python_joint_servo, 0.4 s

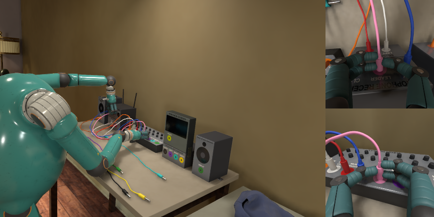R joints 42 3 -33 76 -38 -34 146, 656 43 72, 96 25 -12, 26 -96 5, 5, tips 0 -12 129, 12 10 130, -12 11 131. L joints 82 59 -66 63 83 -86 -74, 601 367 117, 12 7 -99, 9 99 8, 5, tips 0 12 129, 12 -10 130, -12 -11 130. Torso joints 485. Base. Camera -238 -1085 554, 66 72 -22, 75 -65 9
right.servo_j([0.726, 0.050, -0.569, 1.323, -0.665, -0.589, 2.548])
right.gripper.move(0.005)
right.move_thumb(0.000, -0.012, 0.129)
right.move_index(0.012, 0.010, 0.130)
right.move_middle(-0.012, 0.011, 0.131)
left.servo_j([1.434, 1.025, -1.157, 1.096, 1.455, -1.503, -1.288])
left.gripper.move(0.005)
left.move_thumb(0.000, 0.012, 0.129)
left.move_index(0.012, -0.010, 0.130)
left.move_middle(-0.012, -0.011, 0.130)
torso.move(0.485)
base.move(0.000, 0.000, 0.000)

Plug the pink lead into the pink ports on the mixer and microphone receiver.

right.servo_j([0.724, 0.048, -0.570, 1.320, -0.669, -0.588, 2.551])
right.gripper.move(0.015)
right.move_thumb(0.000, -0.016, 0.130)
right.move_index(0.012, 0.016, 0.130)
right.move_middle(-0.012, 0.015, 0.131)
left.servo_j([1.435, 1.022, -1.157, 1.089, 1.456, -1.503, -1.291])
left.gripper.move(0.015)
left.move_thumb(0.000, 0.016, 0.129)
left.move_index(0.012, -0.016, 0.131)
left.move_middle(-0.012, -0.015, 0.130)
